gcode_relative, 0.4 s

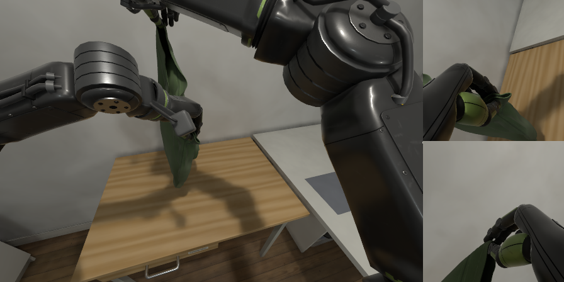R 635 74 1459, 73 -4 -69, 69 -4 73, 0, tips 16 45 122, 23 54 125, 5 54 124, -12 49 122, -28 51 109. L 426 15 1226, 25 1 -97, -71 68 -18, 0, tips 16 -47 121, 20 -60 126, 4 -57 124, -12 -53 122, -28 -55 109. Base. Head -6 38. Camera 111 -8 1452, 79 -9 -61, -11 -99 0

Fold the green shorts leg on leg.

T1 G91 G1 X9.9 Y5.9 Z-10.7 A-0.3 B0.2 C3.5 S0.0
T2 G91 G1 X-32.0 Y19.4 Z35.9 A-6.9 B1.1 C-7.0 S0.0
